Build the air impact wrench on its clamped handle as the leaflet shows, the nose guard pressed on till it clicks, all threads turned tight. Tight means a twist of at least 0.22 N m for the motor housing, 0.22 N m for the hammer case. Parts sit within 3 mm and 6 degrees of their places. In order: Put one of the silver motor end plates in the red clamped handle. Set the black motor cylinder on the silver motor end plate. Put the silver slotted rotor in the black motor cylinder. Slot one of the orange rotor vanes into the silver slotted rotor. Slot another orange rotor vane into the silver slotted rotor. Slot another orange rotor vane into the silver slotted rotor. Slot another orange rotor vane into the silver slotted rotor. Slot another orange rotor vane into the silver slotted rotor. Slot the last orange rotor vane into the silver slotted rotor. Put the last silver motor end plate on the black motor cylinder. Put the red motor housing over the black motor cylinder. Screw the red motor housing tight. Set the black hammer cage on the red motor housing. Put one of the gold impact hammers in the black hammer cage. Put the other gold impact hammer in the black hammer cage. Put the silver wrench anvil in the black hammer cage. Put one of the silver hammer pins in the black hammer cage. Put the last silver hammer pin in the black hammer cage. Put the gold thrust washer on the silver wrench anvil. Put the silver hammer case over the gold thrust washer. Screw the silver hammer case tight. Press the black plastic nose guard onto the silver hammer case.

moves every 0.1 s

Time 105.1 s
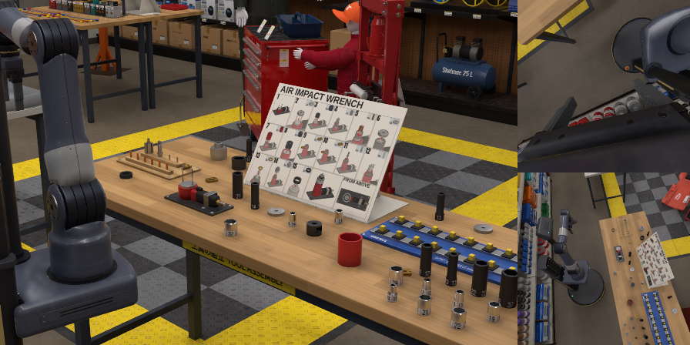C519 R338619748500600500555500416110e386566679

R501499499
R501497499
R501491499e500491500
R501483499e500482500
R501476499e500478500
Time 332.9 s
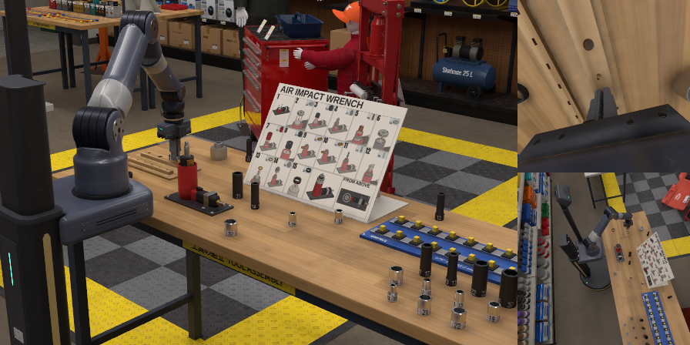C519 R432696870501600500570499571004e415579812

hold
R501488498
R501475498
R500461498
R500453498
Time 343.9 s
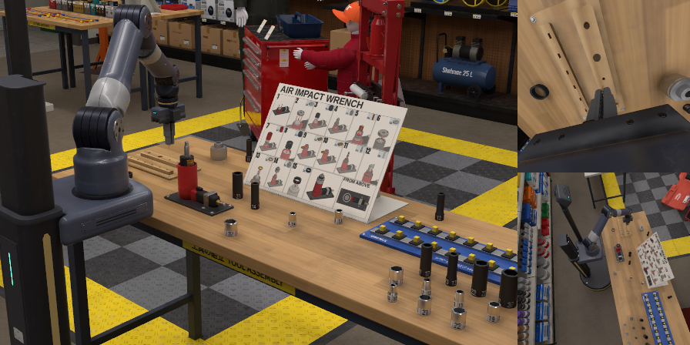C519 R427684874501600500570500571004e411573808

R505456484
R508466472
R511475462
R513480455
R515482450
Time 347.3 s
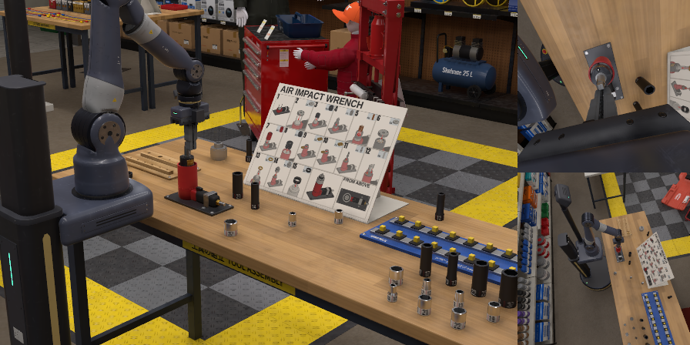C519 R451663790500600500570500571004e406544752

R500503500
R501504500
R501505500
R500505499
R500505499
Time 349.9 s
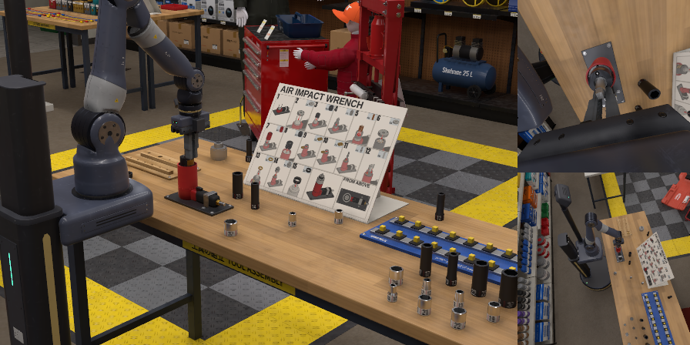C519 R451670790500600500570500571009e411545756

hold
R500489500
R500477500
R500467500
R500461502
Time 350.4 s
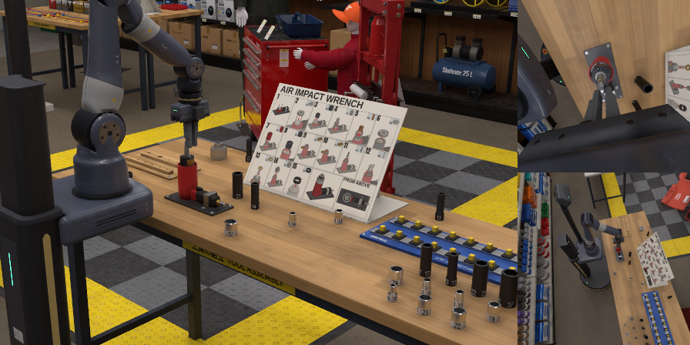C519 R451659790500600500570500571009e405544751

R498463510500501500500
R497471519500504500500
R496488528500510501500
R495503536500516500523
R494515542500524500500
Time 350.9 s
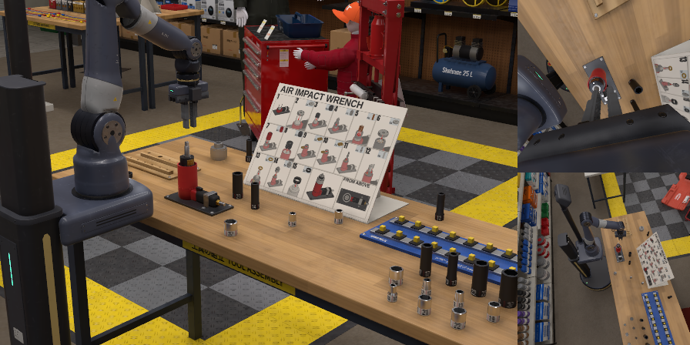C519 R450650802501600499580500560014e403544751

R493519545500532500500
R492521547501538500500
R492521548501541500500
R492521548501542500500
R492521548501543500500
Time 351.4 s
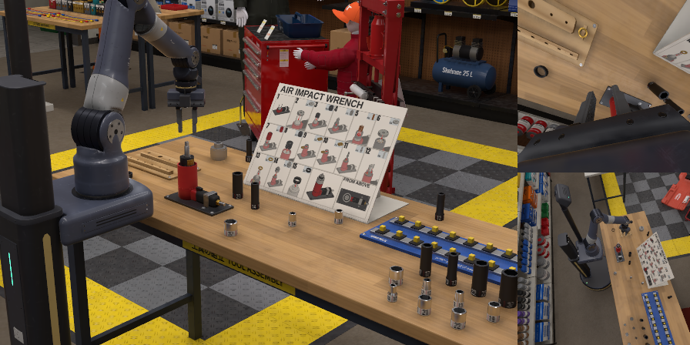C519 R445662830500600499599500486032e412550772

R493521547501541499500
R493521546501537499500
R493521544501532500500
R494523540501526500500
R495529532501516500500
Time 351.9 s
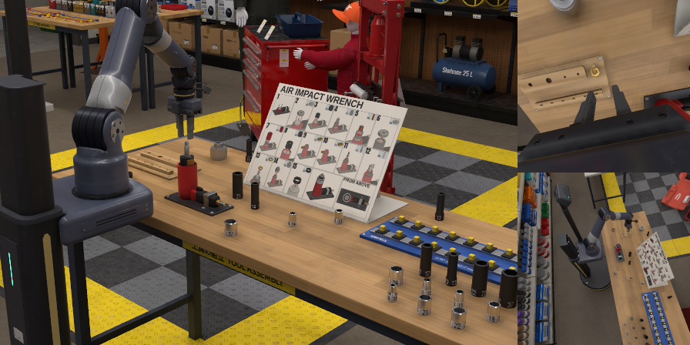C519 R442674854500600499574499433032e416561793

R496536522501508500500
R499540511
R500540503501501500500
R500532500
R500524499
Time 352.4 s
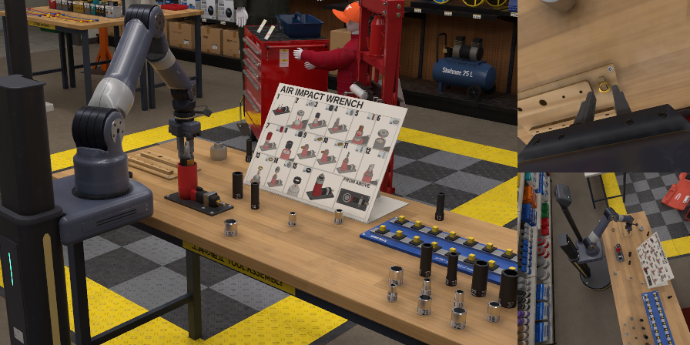C519 R441694859500600499571499430032e420573806

R500512498
R500503498
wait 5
R500499498
hold
hold
hold
R500500499
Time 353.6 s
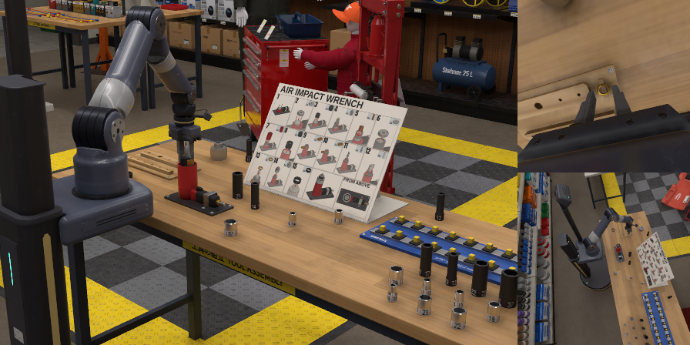C519 R441696859500600499571499430032e420575807

R501502499
R501504499
R501505498
R501505498
R500505499
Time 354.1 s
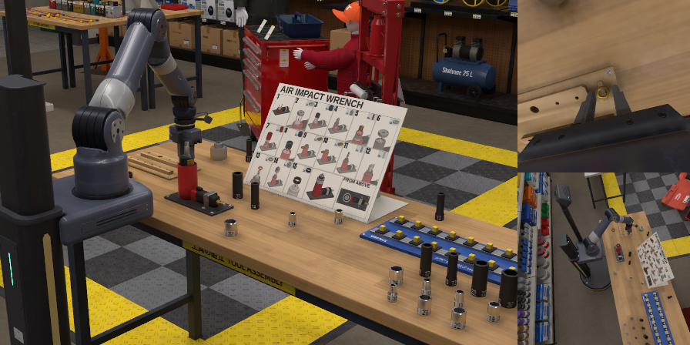C519 R442698859500600499571499430032e421576808

R500505499
hold
hold
hold
R500499499501500500468
hold
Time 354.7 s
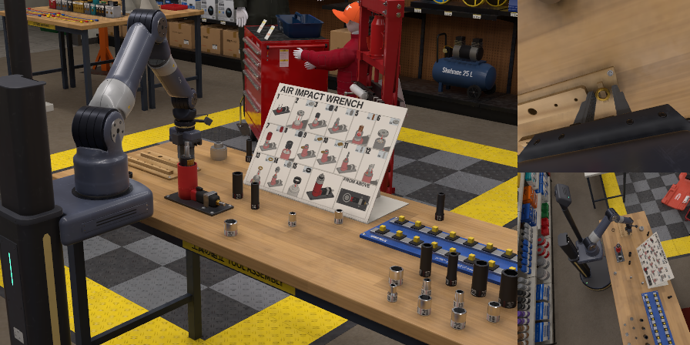C519 R442700859500600500571500430030e421577808

R500499499500500500500
hold
hold
hold
R500488499
R500474499
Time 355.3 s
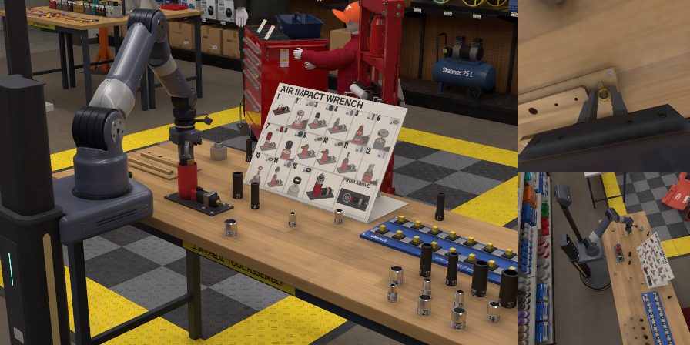C519 R442698859500600500571500430025e421576808

R500460499
R500453497
R501451490
R502455480
R504464468
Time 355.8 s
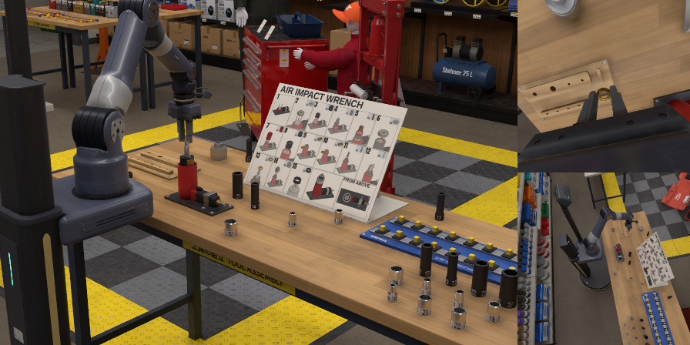C519 R442675855500600500571500430025e417563795

R505472459
R505477453
R505477449
R505478448
R505478447
